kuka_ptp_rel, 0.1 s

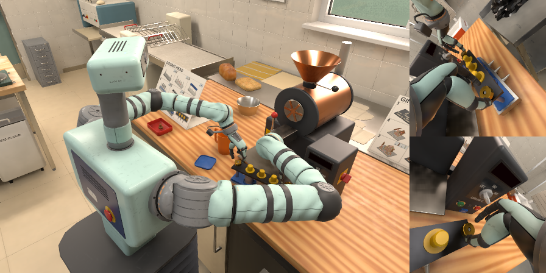R joints 68 59 -70 109 86 -116 148, 504 -250 142, 0 1 -100, 71 -70 0, 20, tips 12 17 104, 13 62 105, 6 37 53. L joints 76 35 -72 85 113 -60 -9, 476 -30 141, -1 -1 -100, -10 100 0, 21, tips 13 -17 105, 13 -63 106, 5 -37 54. Torso joints 346. Base. Camera -247 -559 870, 58 58 -57, 70 -71 -1

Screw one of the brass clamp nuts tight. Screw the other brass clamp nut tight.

R: PTP_REL {A1 -1.73, A2 2.89, A3 2.15, A4 2.45, A5 -2.28, A6 5.10, A7 -7.35}
R: GRIP(30.4)
R: SET_thumb({thumb_x 0.1, thumb_y -5.6, thumb_z 0.0})
R: SET_index({index_x 0.0, index_y 6.2, index_z 0.0})
R: SET_middle({middle_x 0.0, middle_y -0.5, middle_z 2.6})
L: PTP_REL {A1 0.88, A2 1.89, A3 -1.50, A4 3.80, A5 -5.07, A6 2.88, A7 9.35}
L: GRIP(30.4)
L: SET_thumb({thumb_x -0.2, thumb_y 5.8, thumb_z 0.0})
L: SET_index({index_x 0.0, index_y -5.6, index_z 0.0})
L: SET_middle({middle_x 0.0, middle_y 0.0, middle_z 1.3})
